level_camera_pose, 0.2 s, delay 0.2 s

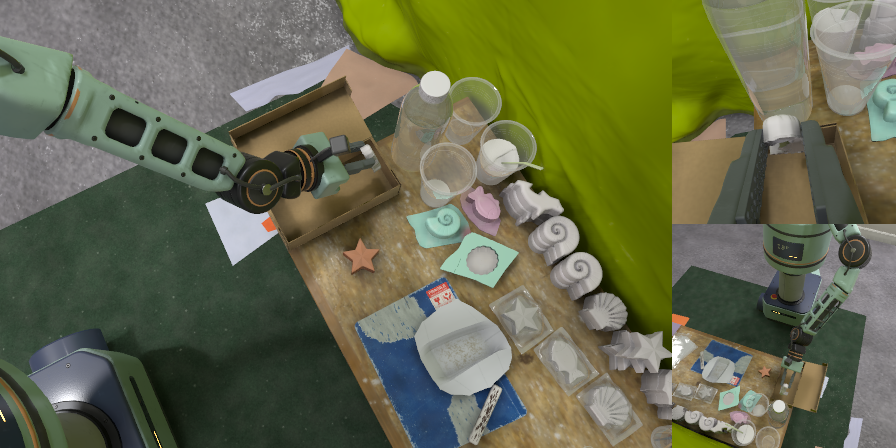R 55 780 356, 76 50 41, 48 1 -88, 23. Camera 903, 0 96 29, 100 0 0
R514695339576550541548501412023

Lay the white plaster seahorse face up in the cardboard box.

R515703339578546542547500412020
